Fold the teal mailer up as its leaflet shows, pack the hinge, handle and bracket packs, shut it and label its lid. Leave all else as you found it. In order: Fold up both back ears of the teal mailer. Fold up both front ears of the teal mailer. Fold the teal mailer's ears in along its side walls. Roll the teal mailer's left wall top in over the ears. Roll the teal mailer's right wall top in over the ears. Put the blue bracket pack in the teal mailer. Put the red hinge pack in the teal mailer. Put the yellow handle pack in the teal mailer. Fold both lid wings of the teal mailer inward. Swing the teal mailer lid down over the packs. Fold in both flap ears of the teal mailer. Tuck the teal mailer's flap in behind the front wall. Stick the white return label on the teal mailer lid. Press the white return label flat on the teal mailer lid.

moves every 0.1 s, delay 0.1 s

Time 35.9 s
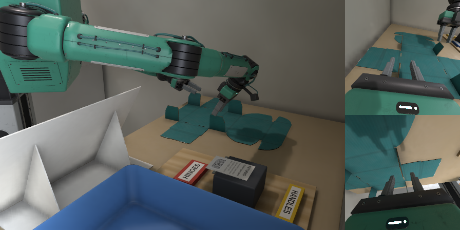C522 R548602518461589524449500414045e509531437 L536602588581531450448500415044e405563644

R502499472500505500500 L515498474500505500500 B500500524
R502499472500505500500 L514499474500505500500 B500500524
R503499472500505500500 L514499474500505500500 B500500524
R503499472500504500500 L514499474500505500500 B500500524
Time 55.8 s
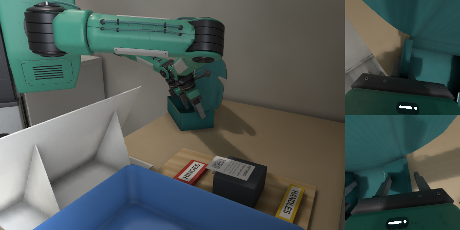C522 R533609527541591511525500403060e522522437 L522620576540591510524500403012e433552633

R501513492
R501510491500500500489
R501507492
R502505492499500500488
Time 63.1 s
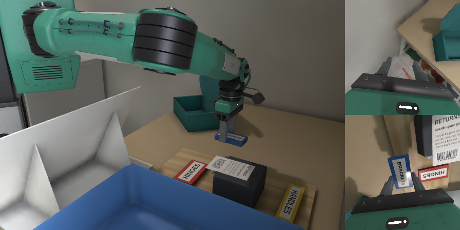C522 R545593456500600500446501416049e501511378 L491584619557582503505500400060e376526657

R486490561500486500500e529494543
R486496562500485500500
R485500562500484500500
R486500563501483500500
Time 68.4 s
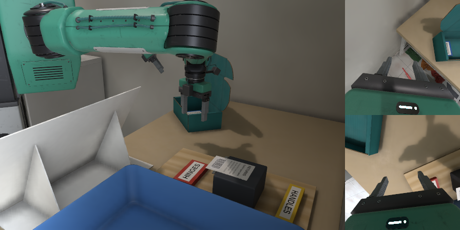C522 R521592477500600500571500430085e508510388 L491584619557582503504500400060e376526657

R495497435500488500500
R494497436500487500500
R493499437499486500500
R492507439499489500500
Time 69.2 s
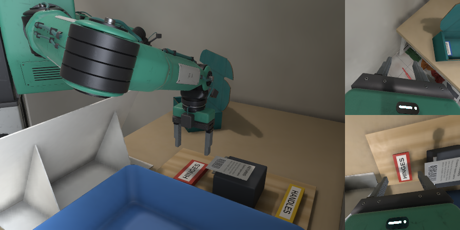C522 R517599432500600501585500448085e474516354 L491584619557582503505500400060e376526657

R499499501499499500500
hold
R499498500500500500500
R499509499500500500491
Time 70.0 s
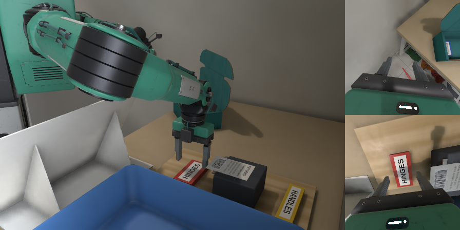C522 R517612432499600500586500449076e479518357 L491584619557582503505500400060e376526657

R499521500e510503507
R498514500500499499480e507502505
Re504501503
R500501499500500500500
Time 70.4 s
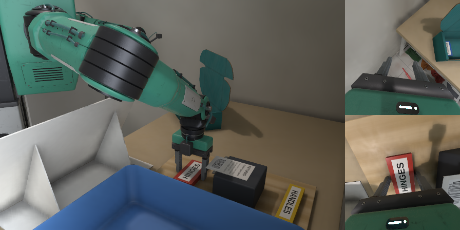C522 R517619432500600500586500450060e481518359 L491584619557582503505500400060e376527657

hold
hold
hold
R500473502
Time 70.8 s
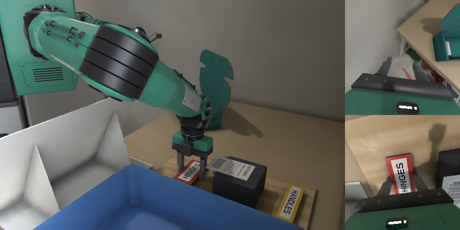C522 R517619432500600500586500449059e481518359 L491584619557582503505500400060e376527657

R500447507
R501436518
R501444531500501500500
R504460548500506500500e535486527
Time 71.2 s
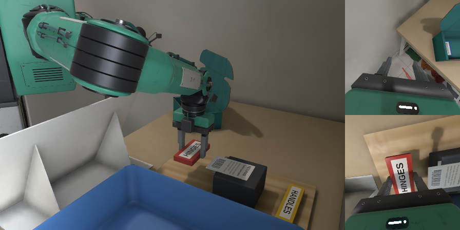C522 R518596439500600500586500449059e480515358 L491584619557582503505500400060e376527657

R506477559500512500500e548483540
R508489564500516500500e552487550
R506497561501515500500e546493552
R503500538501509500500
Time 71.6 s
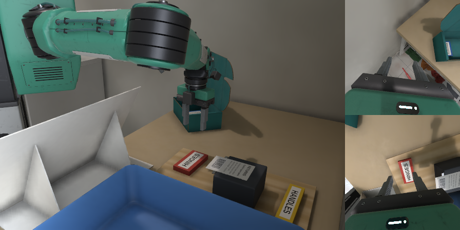C522 R521591467500600500573500432056e500510377 L491584619557582503505500400060e376527657

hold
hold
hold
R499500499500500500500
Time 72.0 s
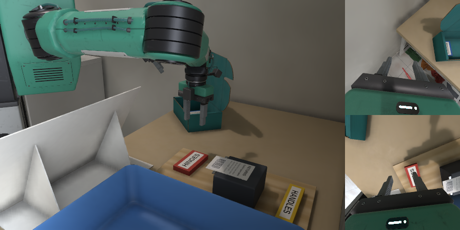C522 R521590467500600500572500431056e502509380 L491584619557582503505500400060e376527657

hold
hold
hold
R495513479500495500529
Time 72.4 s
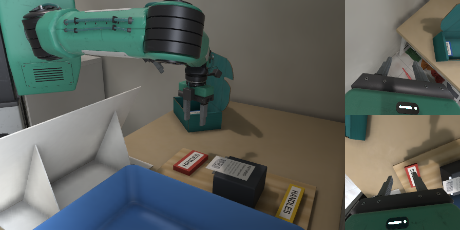C522 R521591467500600500573500431060e502509380 L491584619557582503505500400060e376527657

R492527459500491500500
R491536451500489500500
R492538457500490500500
R495539473500494500500
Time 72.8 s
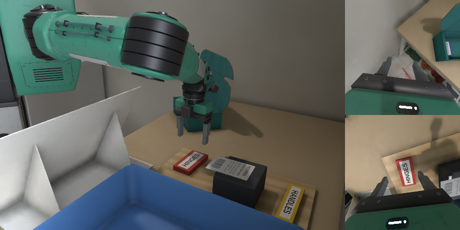C522 R518604451500600500581500442085e492516368 L491584619557582503504500400060e376527657

R497537488e501510501
R499530497e508506508
R499522499500500499471
R499511500
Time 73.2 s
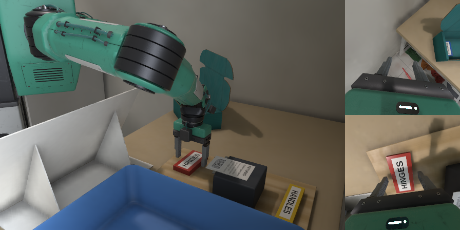C522 R518618448500600500582500443071e493519369 L491584619557582503505500400060e376527657

R499503500
R499500500500500500500
hold
R499500500500500500496
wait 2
R500474502
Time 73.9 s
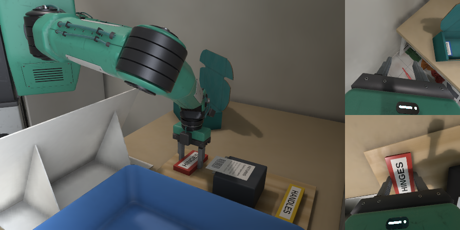C522 R517618448500600500582500443059e493519369 L491584619557582503505500400060e376527657

R500448506
R501436517e499481499
R502442529500501500500e513479513
R505459544500506500500e529482532
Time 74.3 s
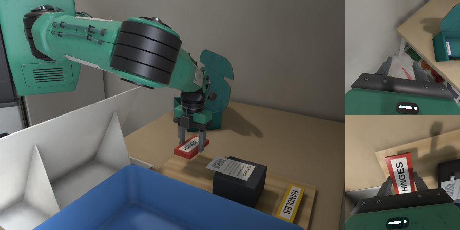C522 R518596454501600500582500443059e493513369 L491584619557582503505500400060e376527657

R507477556500512500500
R509491562500516500500
R510498564500517500500
R512502563501518500500e533499561
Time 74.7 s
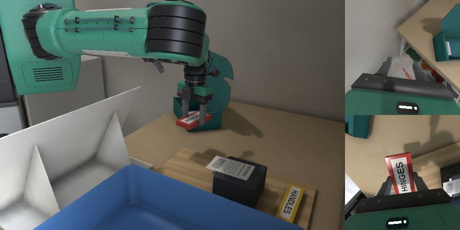C522 R522591476500600499571500429059e509509391 L491584619557582503505500400060e376527657

R513503563501519500500e528499562
R514503562501519499500e523503562
R515503562501519499500e519505564
R515504562501520499500
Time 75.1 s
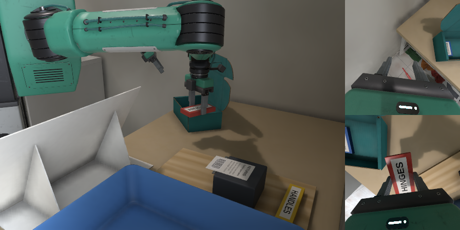C522 R527592502500600499549500413059e520510417 L491584619557582503505500400060e376527657

R513505562501520499500
R507508561501514499500
R502511557501508500500e502513560
R500508535
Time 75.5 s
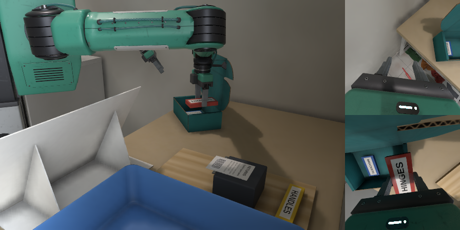C522 R532595529500600500527500404059e523514443 L491584619557582503505500400060e376527657

R500502511
hold
R500499496500500499500
R500499499
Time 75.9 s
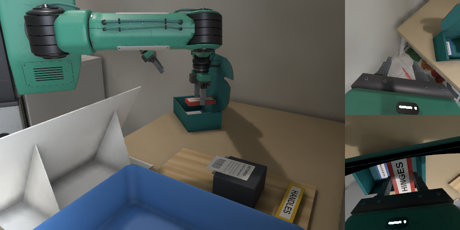C522 R532597535500600500526500403059e523515445 L491584619557582503505500400060e376527657

hold
R500501499
R498516497
R497532496
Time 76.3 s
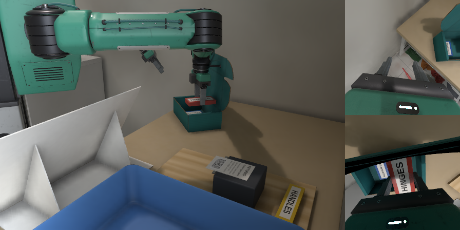C522 R532598535500600500526500403059e523516446 L491584619557582503505500400060e376527657

R498539497
R499536498e498521506
R499529498e498516506
R499522499e499511507
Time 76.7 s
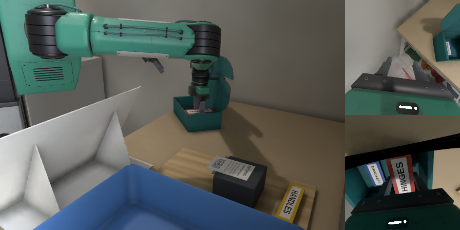C522 R531614534500600500525500403059e522525448 L491584619557582503505500400060e376526657

R500516499
R499512499
R499505499
R499502498
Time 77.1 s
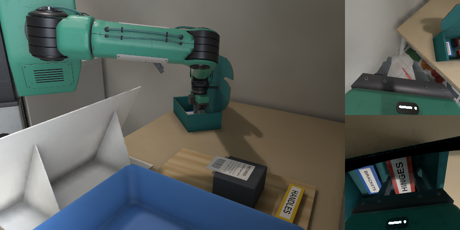C522 R531621534500600500525500403059e522528449 L491584619557582503505500400060e376527657

hold
hold
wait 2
R500500499500500500512
hold
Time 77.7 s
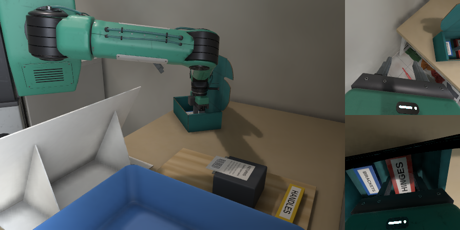C522 R531621534500600500525500403067e522528449 L491584619557582503505500400060e376527657

hold
R499499499
R499485499
R499459499
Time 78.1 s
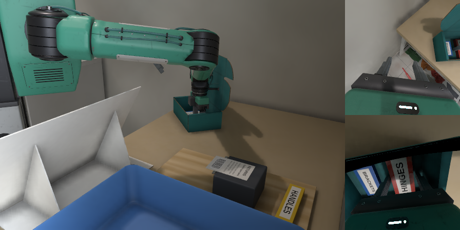C522 R531619534500600500525500403071e522527449 L491584619557582503505500400060e376527657

R501442493501499500500e503468485
R502440483e503466477
R504452466500496500495e501473466
R507470450499492500500e498482453 Le502502500
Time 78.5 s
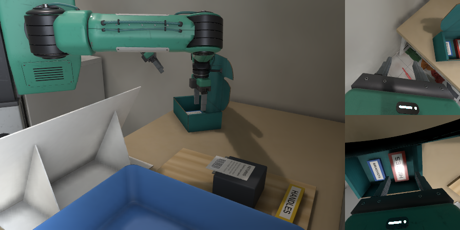C522 R532597528501600500528500404066e523514438 L491584619557582503505500400060e376526657

R510486439500490500500e495490445
R509495435500490501500e491495441
R509496435500490501500
R509498436499490500500
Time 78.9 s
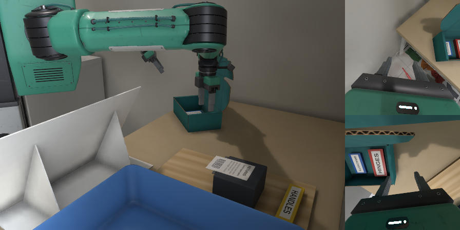C522 R536593502500600501542501409066e519510413 L491584619557582503504500400060e376527657

R511498436499490500500e482499448
R514498437499491500500e480498452
R518498437500491500500e478499455
R520498438500491500500
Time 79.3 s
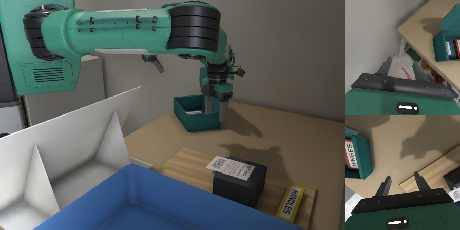C522 R543592472500600501556500417066e510510392 L491584619557582503504500400060e376527657

R522498439500490501500
R524497440499490500500
R525498441499491500500e480501473
R525498441499491500500e483500479
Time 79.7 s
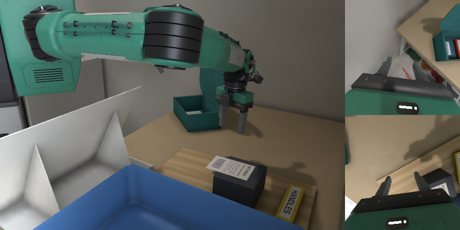C522 R552591450500600500565500424066e500512377 L491584619557582503505500400060e376527657

R526498441500490500500e483502480
R525498442500490500500e485504483
R525498441500490499500e488503487
R524499441499490499500e490503490
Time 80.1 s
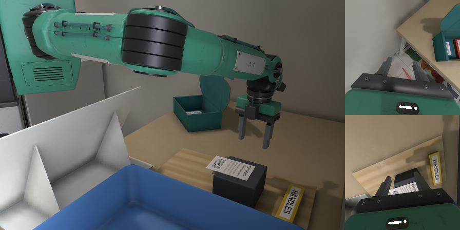C522 R563591425500600501576501435066e493512369 L491584619557582503505500400060e376526657

R525502442499491499500e494503494
R524509443500492500500e500505499
R522523449500494500500e503508503
R517539458e509513509
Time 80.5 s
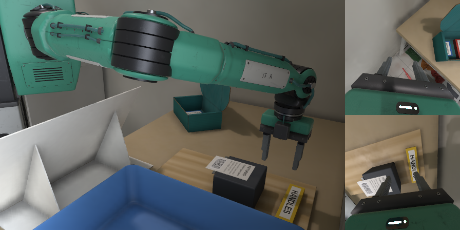C522 R574596402499600501583501444066e491515367 L491584619557582503505500400060e376527657

R512537473499499499500
R505520488
hold
hold
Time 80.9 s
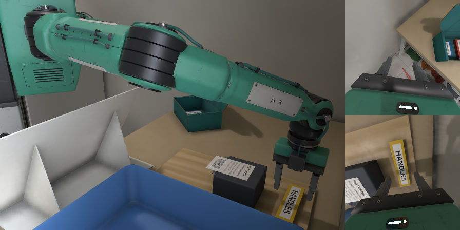C522 R577606394500600500583500444066e493518369 L491584619557582503505500400060e376527657

hold
hold
hold
R499499501
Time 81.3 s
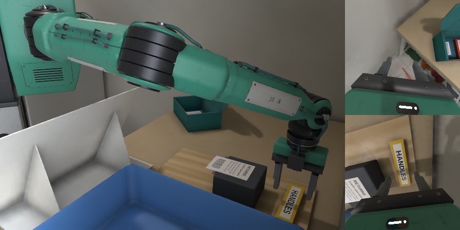C522 R577606395500600500583500444066e493518369 L491584619557582503505500400060e376527657

hold
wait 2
R503503506500499500500
R506508510
R504518508500499500500
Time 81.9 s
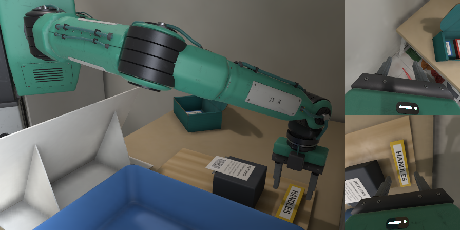C522 R579608397500600500584500445066e495519371 L491584619557582503505500400060e376527657

R501525503
R499525500
R499519500500500500470
R498510500
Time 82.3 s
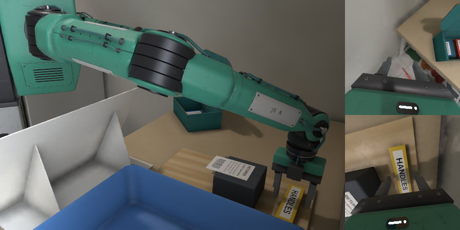C522 R579617398500600500584500445066e498523374 L491584619557582503505500400060e376527657

hold
hold
hold
hold
R499498500500500499496
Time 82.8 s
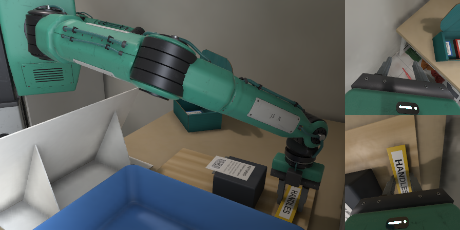C522 R579619398500600500584500445039e498523374 L491584619557582503505500400060e376527657

R499494500
R499473502500500500500
R497449506e493480491
R492439516e491477489
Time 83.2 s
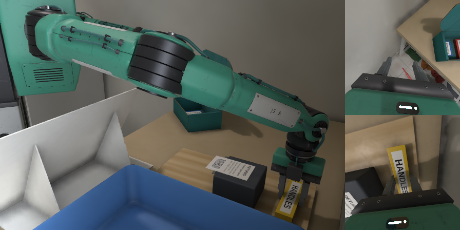C522 R579608399500600500584500445039e495519372 L491584619557582503505500400060e376527657

R485445527500499500500e492480492
R480461541500496500500
R475477551500492501500
R472488557500490501500
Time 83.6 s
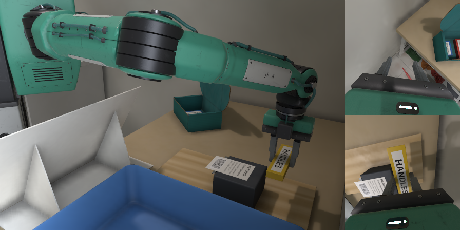C522 R570591417500600500588500452039e493513369 L491584619557582503505500400060e376527657

R471495558500489500500e509494510
R471498559501489500500
R471498558501489500500
R471499558500489501500
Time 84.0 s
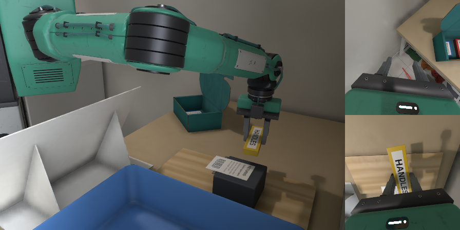C522 R559590439501600500594499465039e497511373 L491584619557582503505500400060e376527657

R471499558500488501500e520497524
R472499559501488500500e522494529
R472499558501489500500
R473500559500489500500
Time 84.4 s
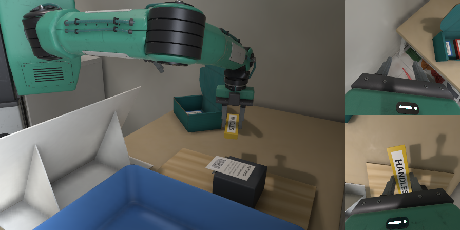C522 R547590463500600500598500481039e505510384 L491584619557582503505500400060e376527657

R475500560500489500500
R477501561500489500500e524498546
R479501561501489500500e522498549
R482501561501489500500e520500552
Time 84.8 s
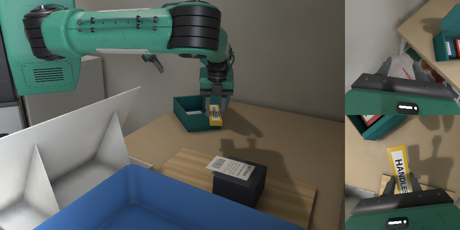C522 R538591489500600500600500497039e515509403 L491584619557582503505500400060e376527657

R484502561501489500500e518504556
R485502562500489500500e515505558
R485503562500489500500e511505559
R485504562501488500500e508507560
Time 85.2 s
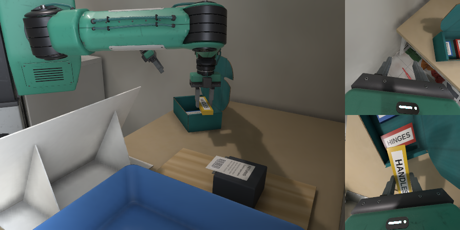C522 R532593515500600499599500513039e522511427 L491584619557582503505500400060e376527657

R486504561501488500500e503508560
R485507560501492499500e500512560
R485511555500496499500e497516556
R491505535e497508536
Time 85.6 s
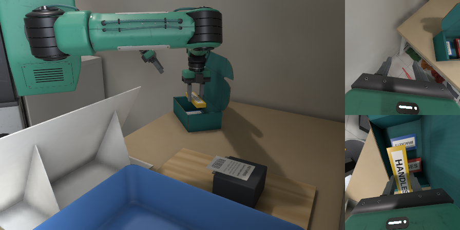C522 R525596543500600499597500526039e522515452 L491584619557582503505500400060e376526657

R496504511e499505513
R501499498501500500500e499501499
hold
hold
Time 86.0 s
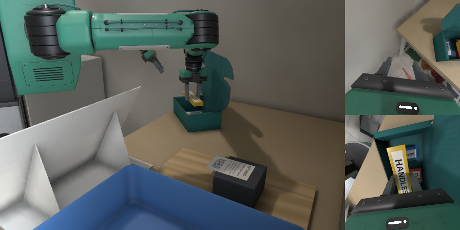C522 R525597544500600500597500526039e522516455 L491584619557582503504500400060e376527657

R499499499
hold
R499499497
hold
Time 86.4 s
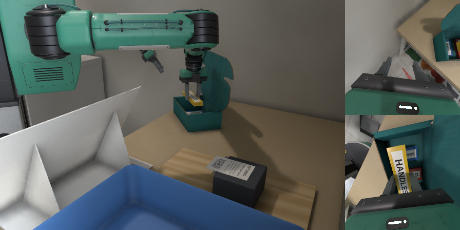C522 R525597544500600500597500526039e522516455 L491584619557582503505500400060e376527657

hold
hold
R501518498
R502537497
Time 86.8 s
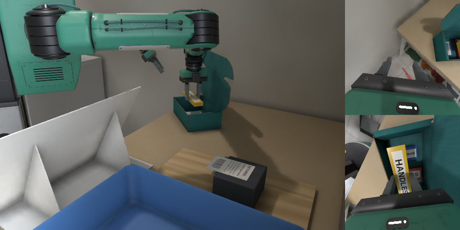C522 R525599544500600500597500526039e522517455 L491584619557582503505500400060e376527657

R501541497e498523506
R500530498e498516506
R499522498e498513505
R499516499e498513504
